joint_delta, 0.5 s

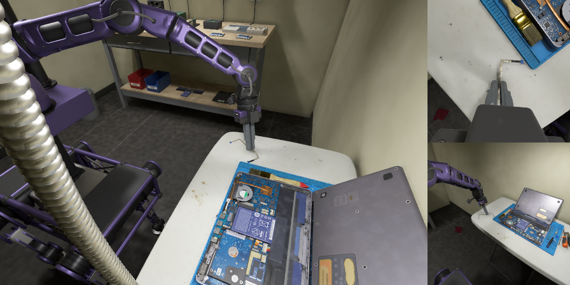R joints -34 71 -17 53 -1 51 72, 667 248 14, 22 -20 -95, -67 -74 0, 5. Torso joints 61. Camera 754 -326 504, -28 72 -64, 93 36 -1

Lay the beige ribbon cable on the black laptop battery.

R534471533475522563456502
